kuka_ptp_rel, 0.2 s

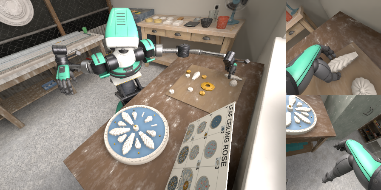R joints 112 129 -41 136 109 -95 33, 285 -414 1021, -2 2 -100, 93 -36 -2, 96, tips 15 -12 123, 21 106 124, 4 107 126, -12 107 121, -28 104 102. L joints 105 57 -76 40 44 -89 94, 587 693 828, 13 5 -99, 36 -93 0, 52, tips 15 -13 124, 24 -80 125, 6 -80 125, -10 -40 66, -21 -39 59. Torso joints 107. Base. Camera 1060 -273 1486, -68 27 -68, 46 88 -10

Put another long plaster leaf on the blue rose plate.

L: PTP_REL {A1 -0.04, A2 -0.11, A3 0.01, A4 -0.26, A5 -0.01, A6 0.15, A7 -0.07}
L: GRIP(52.2)
